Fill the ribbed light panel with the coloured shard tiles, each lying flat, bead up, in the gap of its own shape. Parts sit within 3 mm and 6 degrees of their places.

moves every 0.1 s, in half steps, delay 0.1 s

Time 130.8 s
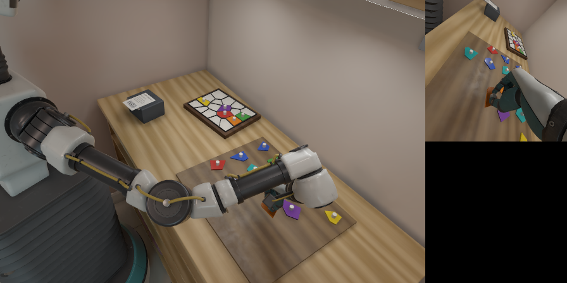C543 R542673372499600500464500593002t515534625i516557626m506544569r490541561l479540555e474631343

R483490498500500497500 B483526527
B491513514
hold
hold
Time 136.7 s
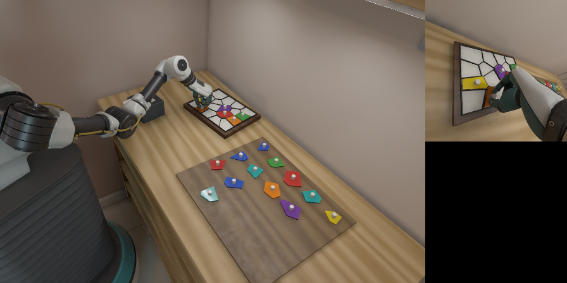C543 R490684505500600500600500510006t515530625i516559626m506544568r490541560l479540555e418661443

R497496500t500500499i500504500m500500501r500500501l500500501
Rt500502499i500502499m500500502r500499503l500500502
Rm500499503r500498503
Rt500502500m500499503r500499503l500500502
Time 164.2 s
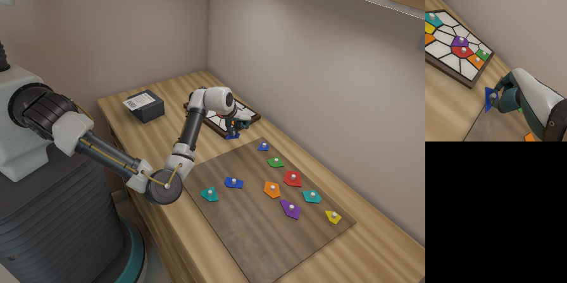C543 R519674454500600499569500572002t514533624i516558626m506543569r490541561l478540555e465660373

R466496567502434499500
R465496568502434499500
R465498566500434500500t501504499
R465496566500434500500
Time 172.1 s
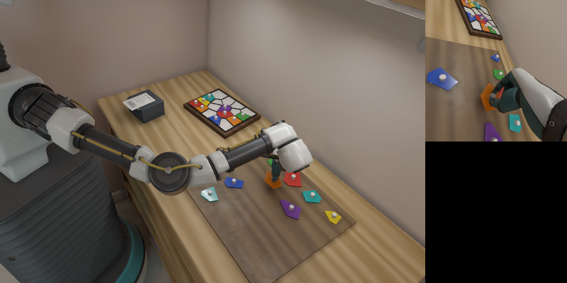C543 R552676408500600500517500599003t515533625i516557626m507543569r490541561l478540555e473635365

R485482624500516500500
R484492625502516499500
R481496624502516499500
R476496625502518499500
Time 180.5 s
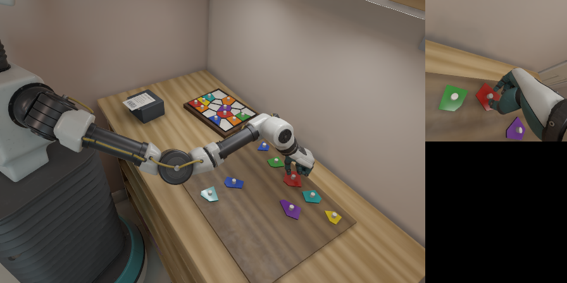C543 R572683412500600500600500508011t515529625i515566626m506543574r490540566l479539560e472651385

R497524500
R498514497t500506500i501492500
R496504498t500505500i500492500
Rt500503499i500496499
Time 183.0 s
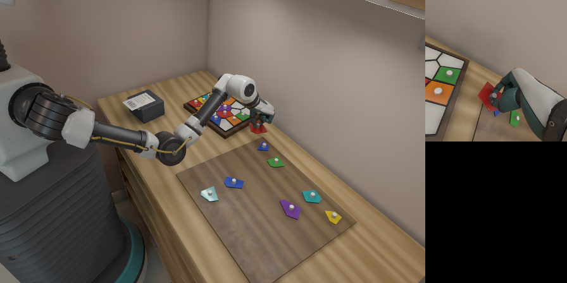C543 R543674468500600500590500543002t515534624i516558626m507544569r490541561l479540556e462661415

R433496622500478500500
R435496618500478500500
R436496619500476500500
R434496620502476499500
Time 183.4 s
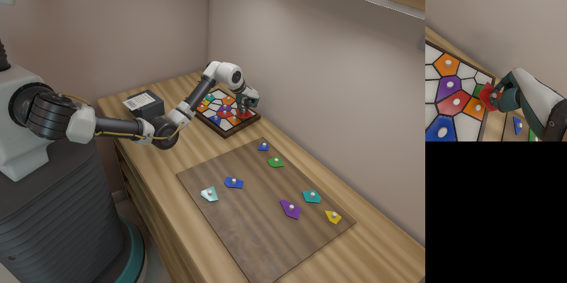C543 R531675491500600500582500557002t515534624i516558626m507544569r490541561l479540556e454660432

R434496620502476499500
R434496620500478500500
R436496616500478500500
R438500609500478500500
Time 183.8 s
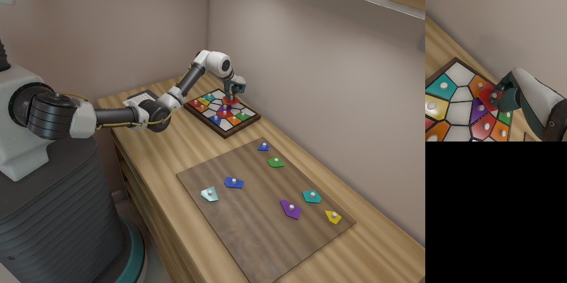C543 R519675515500600500572500569002t515534624i516558626m507544569r490541561l479540556e446653447

R448506589502482499500
R463512562502488499500
R477514536
R490508516503496500500
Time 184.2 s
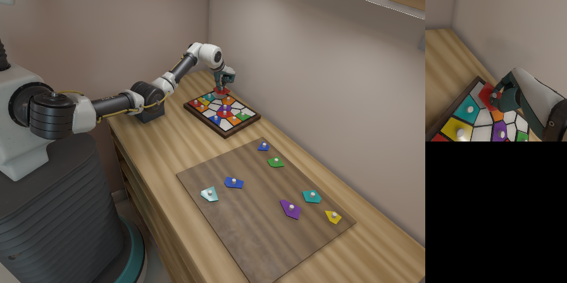C543 R509676533500600499563500577002t515534624i516558626m507544569r490541561l479540556e441642457

R497502502
hold
hold
hold
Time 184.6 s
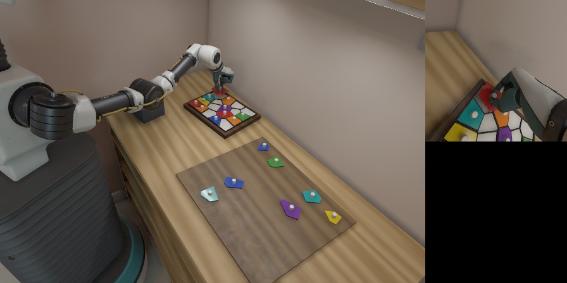C543 R508678535500600500562500579002t515534624i516558626m507544569r490541561l479540556e440641457

hold
hold
R498496497
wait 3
R495506497499506498500
R493518495499508498500
R493522495
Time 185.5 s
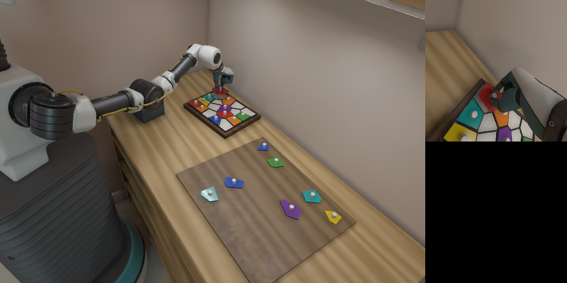C543 R508679535500600500564500577002t515534624i516558626m507544569r490541561l479540556e440643457

R498516497500504500500
R496508498
R496506498t500503499i501496499
R496504498t500501500i500499500
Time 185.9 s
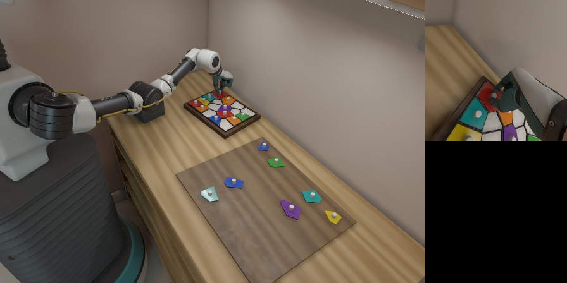C543 R508683535500600500565500576002t515534624i516558626m507544569r490541561l479540556e439644457

Rt500499500i500501500
Rt500497500i499503500
Rt500496500i499504500
Rt500497500
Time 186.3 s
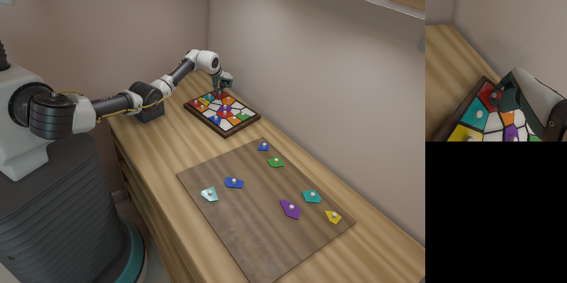C543 R508684535500600500565500576005t515532624i516560626m507544569r490541561l479540556e439644457

R496498498t500499500
Rt500501500m500500502r500500502l500500501
Ri500501499
Ri500501499l500500501
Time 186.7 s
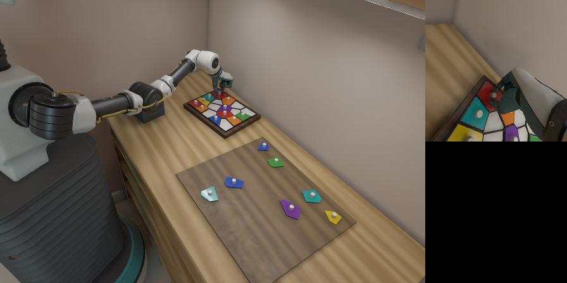C543 R508684535500600500566500576008t515530625i515562626m507544570r490541563l478540556e439644457

Rm500500501r500500501l500500501
R494496499m500500502r500500502l500500501
Ri500500501l501499502
Ri500499500m500500502r500500502l501499502
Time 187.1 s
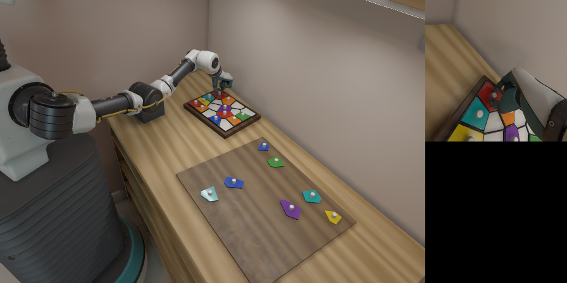C543 R508684535500600500566500576008t515531625i515563626m507544573r490540565l479539558e439644457

Ri500499500
Rl500500501
R497488500t500498500i499503500m499500501
R497474500
R496458498i500502500
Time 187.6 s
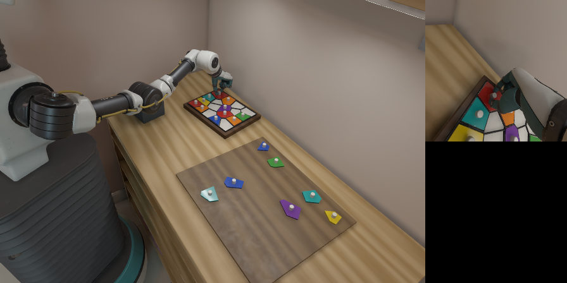C543 R508683535500600500566500576009t515530625i515564625m506544574r490540566l479539559e439644457

R496446498i500501500
R496446498
R496452498
R496468498
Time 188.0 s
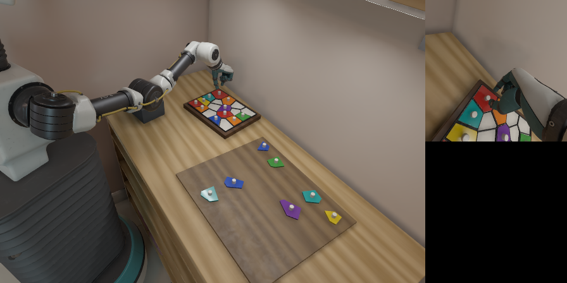C543 R508673535500600500566500576010t515529625i515564625m506544574r490540566l479539559e440641458

R499480498
hold
R498496497
hold
B499500500
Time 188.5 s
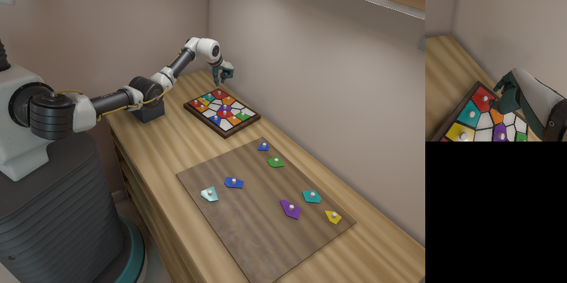C543 R508671535500600500565500576010t515529625i515564625m506544574r490540566l479539559e440640458

B491499496
B477498490
B461498484
B450497480
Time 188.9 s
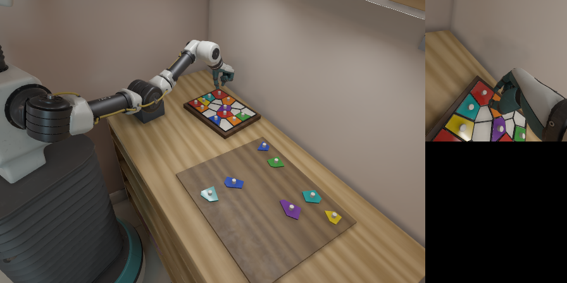C543 R508672527500600499567501574010t515529625i515564625m506544574r490540566l479539559e439640453

B444497477
B444497477
B451497480
B464498485
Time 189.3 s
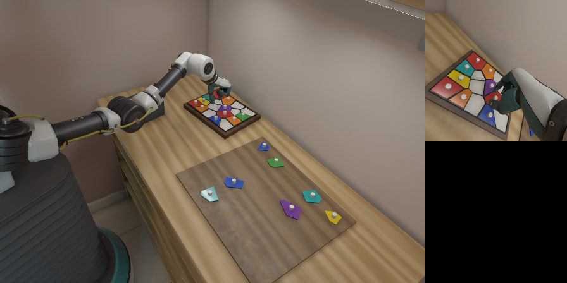C543 R503671495500600500572499570010t515529625i515564625m506544574r490540566l479539559e430640428

B480499492
hold
hold
hold
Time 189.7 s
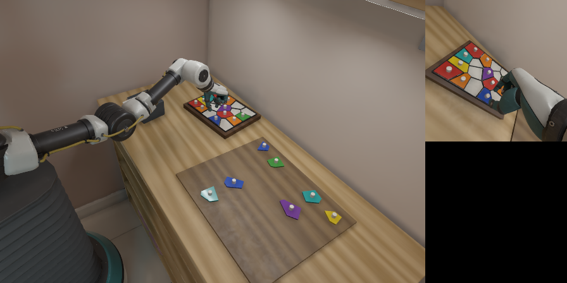C543 R501671486500600500573500568010t515529625i515564625m506544574r490540566l479539559e426639417

hold
hold
hold
hold
